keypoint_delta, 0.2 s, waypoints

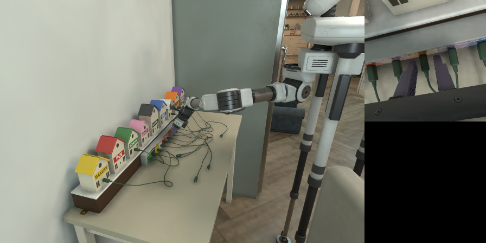R -71 601 1221, -48 86 16, 32 0 95, 28. Base. Camera 642, -1 40 92, 100 3 0

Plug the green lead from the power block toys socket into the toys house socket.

R505495497499500501499500501 B500500500
